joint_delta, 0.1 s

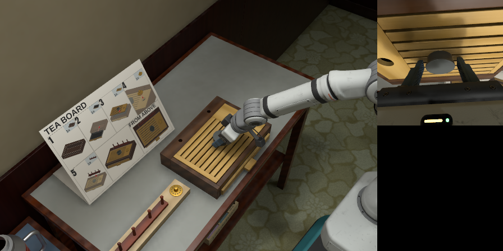R joints -26 18 112 -21 24 36, 587 219 82, 48 7 -88, -13 99 0, 66. Torso joints 329. Base. Camera 39 957 1224, 45 -47 -76, -73 -68 -1

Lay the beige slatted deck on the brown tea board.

R500500500500500500510 B500500500
